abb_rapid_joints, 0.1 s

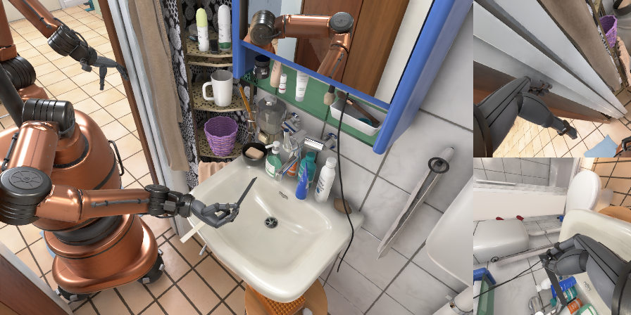R joints -53 -64 -109 114 -27 -47 97, 251 -711 1017, 75 -50 42, -2 -66 -75, 0, tips 13 36 104, 20 44 105, 5 44 105, -9 36 47. L joints -52 13 1 141 -72 43 109, 296 -24 1075, 0 0 -100, -100 0 0, 81, tips 13 10 103, 18 -89 104, 3 -89 105, -11 -90 102. Torso joints 147. Camera -77 -1059 1680, 49 51 -71, 71 -70 0
T_ROB_R: MoveAbsJ [-52.8,-63.9,-108.6,114.3,-26.5,-47.1,97.3], vmax, fine, tool0;
T_ROB_R: g_MoveTo 0.0;
T_ROB_R: Set_thumb [12.6,35.6,103.9];
T_ROB_R: Set_index [19.7,44.2,104.8];
T_ROB_R: Set_middle [5.1,43.7,105.3];
T_ROB_R: Set_ring [-8.5,35.6,47.0];
T_ROB_L: MoveAbsJ [-52.5,12.5,1.3,140.7,-71.6,43.3,108.6], vmax, fine, tool0;
T_ROB_L: g_MoveTo 80.6;
T_ROB_L: Set_thumb [12.6,10.3,103.3];
T_ROB_L: Set_index [17.8,-89.0,104.3];
T_ROB_L: Set_middle [3.3,-89.5,105.3];
T_ROB_L: Set_ring [-10.6,-90.1,102.1];
Set_torso [146.6];

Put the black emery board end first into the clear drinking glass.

T_ROB_R: MoveAbsJ [-54.8,-65.4,-107.3,118.7,-34.9,-54.0,92.5], vmax, fine, tool0;
T_ROB_R: g_MoveTo 0.5;
T_ROB_R: Set_thumb [17.4,66.5,85.3];
T_ROB_R: Set_index [16.2,30.0,98.3];
T_ROB_R: Set_middle [3.1,26.8,94.7];
T_ROB_R: Set_ring [-8.5,35.6,46.8];
